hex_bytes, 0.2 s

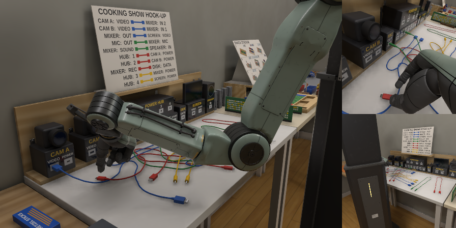R -193 368 760, -37 91 16, 46 3 89, 8, tips 19 37 149, 21 74 150, 8 53 90, -13 48 80. Base. Camera 426, 0 27 96, 100 1 0

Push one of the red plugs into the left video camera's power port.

7EF808851800800800EF0800800800800800800800800800800800800800800800
